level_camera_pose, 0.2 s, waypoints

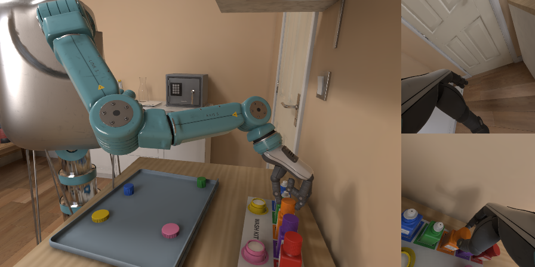R 212 301 478, 0 100 1, 85 0 -53, 15, tips 16 25 124, 15 64 125, 7 46 62. L -276 376 1274, 0 100 0, -93 0 -38, 96, tips 15 12 123, 21 -106 124, 4 -106 125. Base. Camera 419, 1 28 96, 100 -2 0
R553575369500600501585500447015t500500500i500500500m500500500 L431594568500600500407500462096t500500500i500500500m500500500 B500500500

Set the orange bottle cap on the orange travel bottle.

R553576370500600500553500415000t502518495i502482494m500499501
